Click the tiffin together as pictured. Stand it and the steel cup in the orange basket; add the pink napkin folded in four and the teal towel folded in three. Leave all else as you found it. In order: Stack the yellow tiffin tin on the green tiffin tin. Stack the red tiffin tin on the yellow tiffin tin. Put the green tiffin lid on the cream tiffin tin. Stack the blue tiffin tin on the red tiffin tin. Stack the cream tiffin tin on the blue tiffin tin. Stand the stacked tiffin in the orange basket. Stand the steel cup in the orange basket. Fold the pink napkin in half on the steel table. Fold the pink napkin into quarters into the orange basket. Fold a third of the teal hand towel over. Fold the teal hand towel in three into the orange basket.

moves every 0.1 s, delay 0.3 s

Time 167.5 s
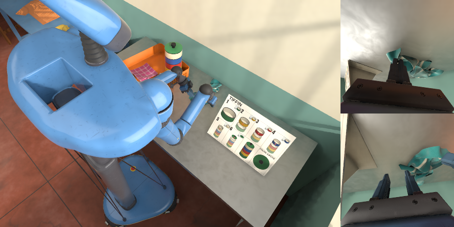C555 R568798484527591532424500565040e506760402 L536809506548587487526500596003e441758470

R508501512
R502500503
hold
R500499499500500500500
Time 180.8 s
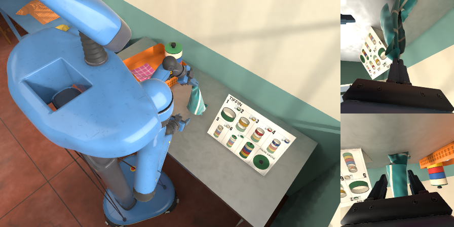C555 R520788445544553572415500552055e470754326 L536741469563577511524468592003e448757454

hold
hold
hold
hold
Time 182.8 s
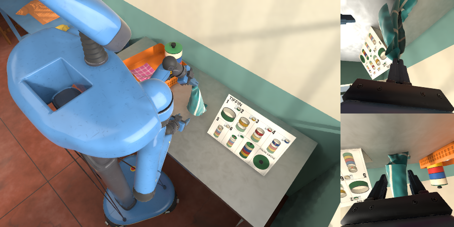C555 R520788445544553572415500552055e470754326 L536741469563577511524468592003e448757454

hold
hold
hold
hold
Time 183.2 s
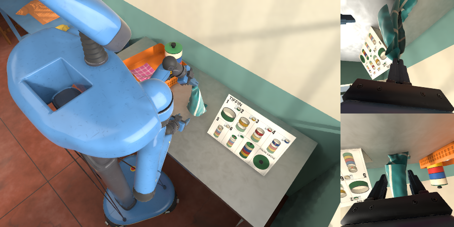C555 R520788445544553572415500552055e470754326 L536741469563577511524468592003e448757454

hold
hold
R500500499500500500497 L499501499
R504501493497499502500 L496509495501502502500
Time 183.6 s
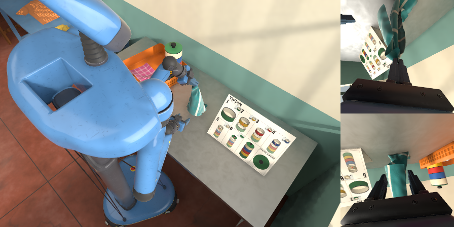C555 R520788445544553572415500552055e470754326 L536741469563577511524468592003e448757454

R508502486493498504500 L492518490501504504500
R508502484492497504500 L489522488501505505500
R508502484492497504500 L489522488501506506500
R510502484492497504500 L490522488501506506500
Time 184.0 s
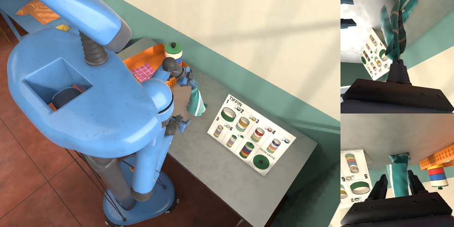C555 R522789442542558570414501551052e464753328 L534745467561579510527468591003e446759453

R511503485493496504496 L490523488501505506500
R513503487492496504500 L490523489501505506500
R514502489492497504500 L491523491501505506500
R515502490492497505500 L496522497501504506500
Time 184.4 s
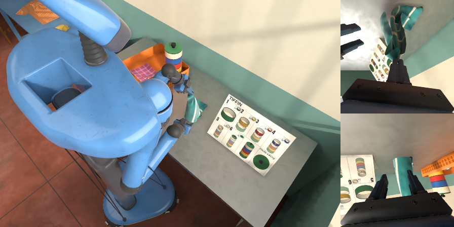C555 R526790435534568565411501546048e453754337 L529755461555584506538469587003e440761451

R515503490491497505497 L500520502501502506500
R510504490490499505500 L503518507500501505500
R504504491490501505500 L504516509500500505500
R500503494490501505500 L505516511500500505500
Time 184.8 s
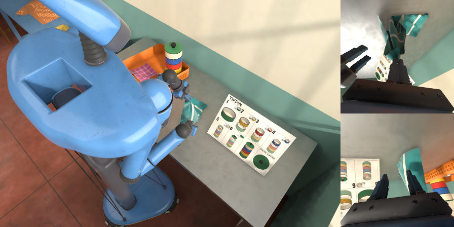C555 R532791430526578557409500541045e454759350 L527765460547588505545471584003e437762450

R497503496489502505500 L505516514500501505500
R495503500490503504500 L506516518501500505500
R495503504492503504500 L507516521501500505500
R495503508493502504500 L507516522500500505500
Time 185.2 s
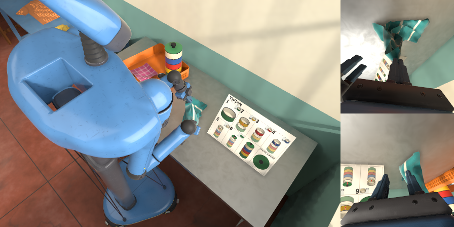C555 R533793427520588543410499543045e460762354 L530773465540592504548475584003e439761452

R495502513494502503497 L508515522500500505500
R493503517495502502497 L507515522501500505500
R490503520496502502500 L507515522501501505500
R488503521497502502500 L507515522500501505500
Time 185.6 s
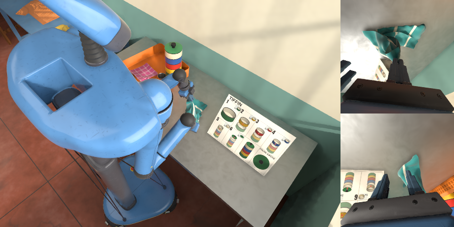C555 R530794430517593533412500547045e469765356 L533780474532594505550479584003e444759455

R488503521497502503500 L507515521500500505500
R488503522497502503500 L507515522501500505500
R489503521497502502500 L507515522501500505500
R489503520497501502497 L507515522500500505500
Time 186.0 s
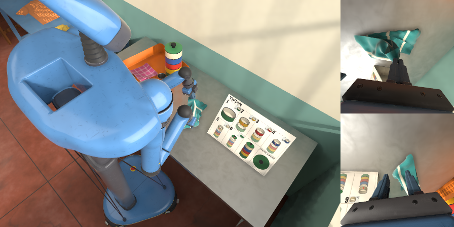C555 R526795439515595527413500550042e477767360 L536787484525597505552483583003e449756460

R490503518497501502500 L506513519500500504500
R494501511 L503507512501500502500
hold
L500499499
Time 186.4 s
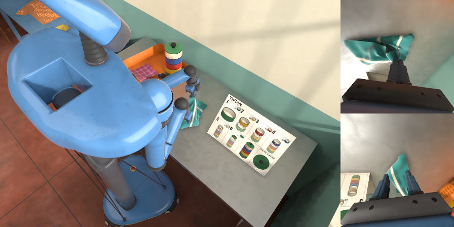C555 R521797449513597521415500552042e482768368 L539794494517598505554486583003e455751464

hold
hold
hold
hold
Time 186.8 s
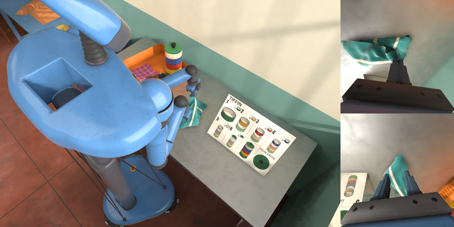C555 R520797449513597521415500552039e483768368 L540794495517598506554486583003e456751465

hold
R499511503495497502500
R498522506491493504496
R499527509489491505500
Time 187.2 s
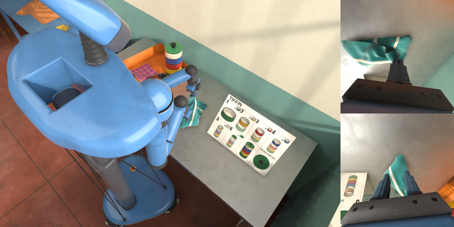C555 R521797449513597521415500552039e483768368 L540794495517598506554486583003e456751464

R499528509489491506495
R499529508491492505500
R499529506493494503500
R499526502496497502500
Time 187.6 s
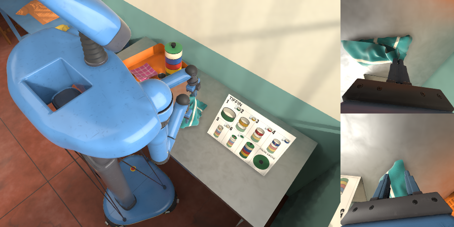C555 R520807452505600509410501543038e485768375 L540794494517598506554486583003e456751464

R499523500
R500518500
R500513500
R500507499
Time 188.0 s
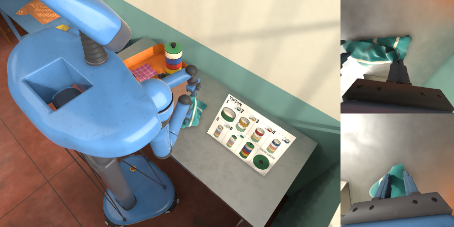C555 R520821454500600499407500536034e488767381 L540794495517598506554486583003e456751465

hold
R500500500
hold
hold
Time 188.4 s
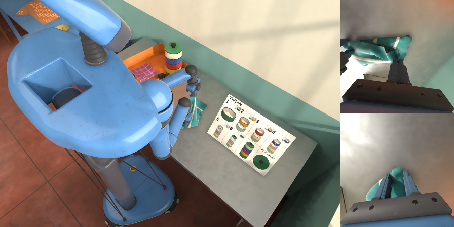C555 R520824454500600500407500536034e488767381 L540794495517598506554486583003e456751465

R500501500
R500502500
R500502500
R500502500
R500503500
hold
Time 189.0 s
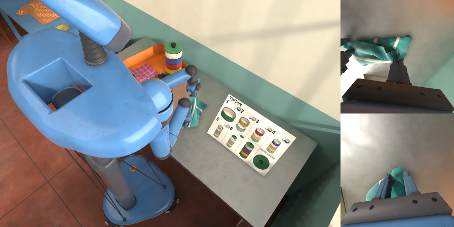C555 R520825454500600500407500536034e488767381 L540794495517598506554486583003e456751465

hold
hold
hold
R499502499500500500494
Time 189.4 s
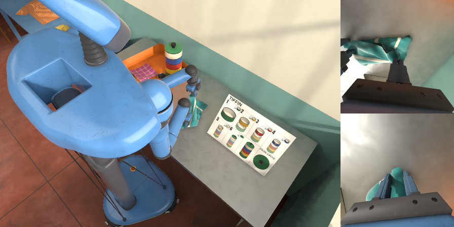C555 R520825454500600500407500536034e488767381 L540794494517598506554486583003e456751465

hold
hold
hold
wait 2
R500502499500500501494
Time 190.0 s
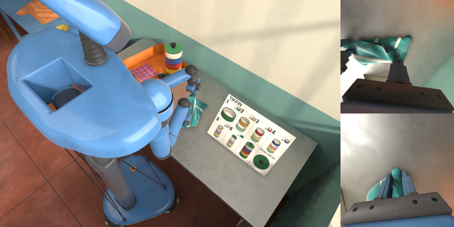C555 R520825454501600500407501536028e488767381 L540794494517598506554486583003e456751465

hold
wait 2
R499502500499500500495
R499502499
R499502499500500501500
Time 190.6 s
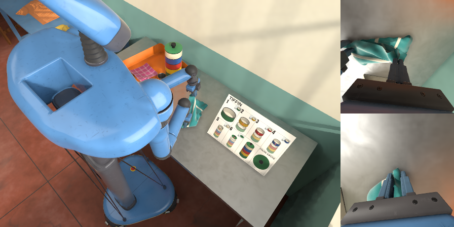C555 R520825454500600500407500536022e488767381 L540794495517598506554486583003e456751465

hold
R500502499
hold
hold
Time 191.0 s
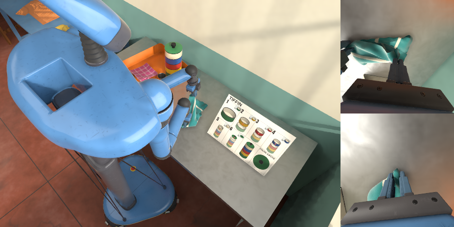C555 R520825454500600500407500536017e488767381 L540794494517598506554486583003e456751465

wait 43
R500502499500500500494
R500502500
hold
hold
hold
hold
R499502499500500501496
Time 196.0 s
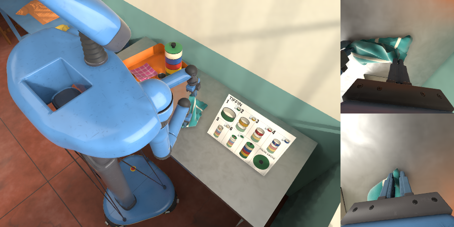C555 R520825454500600500407500536012e488767381 L540794494517598506554486583003e456751464

R499502499500500501496
hold
hold
R500502499500500500494
